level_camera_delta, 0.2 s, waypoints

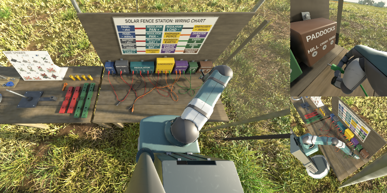R 602 847 640, -17 84 51, 97 5 23, 1, tips 17 35 105, 18 58 107, 7 44 66. Base. Head 0 64. Camera 896, 0 90 44, 100 0 0

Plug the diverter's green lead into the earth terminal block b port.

R471452495495508517499t503514492i503485490m500500498 B500500500
